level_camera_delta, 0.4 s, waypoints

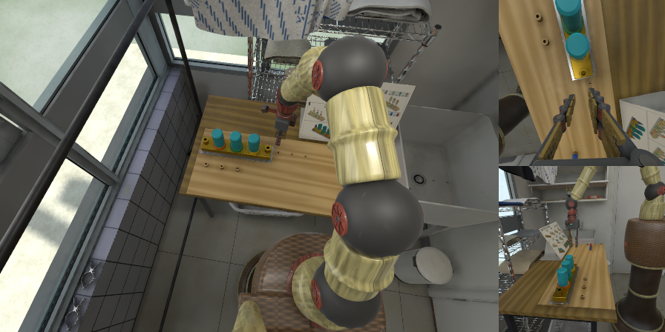R 132 881 565, -1 100 0, 32 0 95, 28. Base. Camera 1070, 0 90 44, 100 0 0

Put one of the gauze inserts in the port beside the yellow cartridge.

R639521459500500499500 B500500500
